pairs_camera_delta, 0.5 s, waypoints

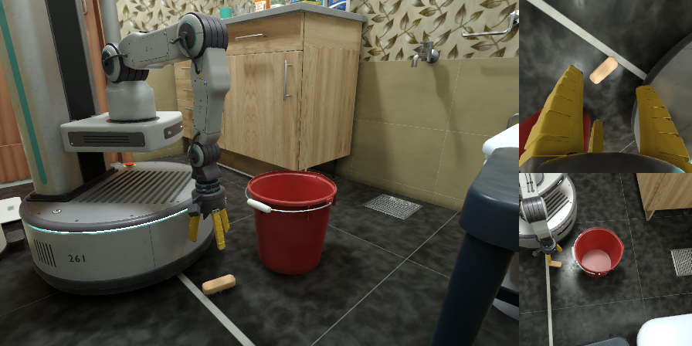R -127 183 819, 5 96 29, -100 4 2, 85. Camera 601, -1 -95 -32

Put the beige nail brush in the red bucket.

position x=+5 y=+108 z=+35 rotation rx=-2.6 ry=+2.9 rz=-2.9 grip=-1
